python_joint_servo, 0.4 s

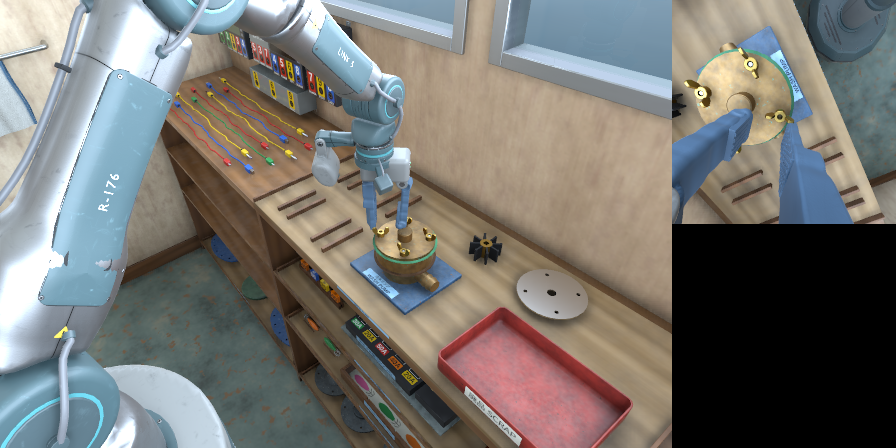R joints -16 38 97 1 45 -28, 580 163 130, -1 1 -100, -70 71 1, 36. Torso joints 234. Base. Camera 162 -356 676, 41 65 -64, 80 -59 -8
arm.servo_j([-0.285, 0.655, 1.701, 0.011, 0.786, -0.497])
arm.gripper.move(0.036)
torso.move(0.234)
base.move(0.000, 0.000, 0.000)

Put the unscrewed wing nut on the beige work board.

arm.servo_j([-0.293, 0.643, 1.734, 0.011, 0.765, -0.490])
